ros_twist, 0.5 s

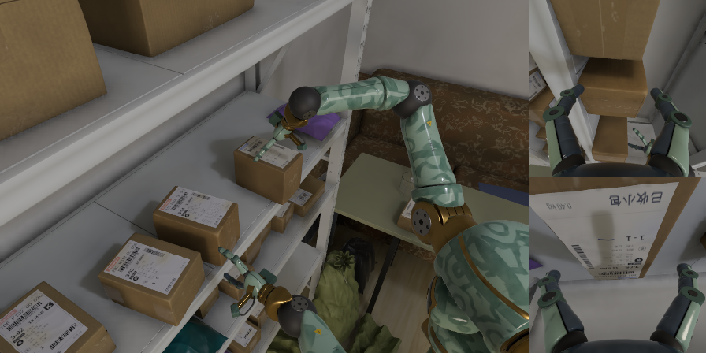R 339 -438 127, 34 -37 -87, 74 68 0, 83, tips 0 -62 88, 0 61 89. L 492 -171 62, 60 -80 -5, 4 -3 100, 68, tips 0 40 97, 0 -39 97. Camera 513 251 640, -17 -74 -65, -97 23 0

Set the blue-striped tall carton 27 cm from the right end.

right_twist: {linear: {x: 0.000, y: 0.000, z: -0.050}, angular: {x: 0.00, y: 0.00, z: 0.00}}
right_gripper: {position: 0.083}
right_thumb: {thumb_x: 0.000, thumb_y: 0.000, thumb_z: 0.000}
right_index: {index_x: 0.000, index_y: 0.000, index_z: 0.000}
left_twist: {linear: {x: 0.001, y: 0.000, z: 0.000}, angular: {x: 0.00, y: 0.00, z: 0.00}}
left_gripper: {position: 0.067}
left_thumb: {thumb_x: 0.000, thumb_y: 0.000, thumb_z: 0.000}
left_index: {index_x: 0.000, index_y: 0.000, index_z: 0.000}
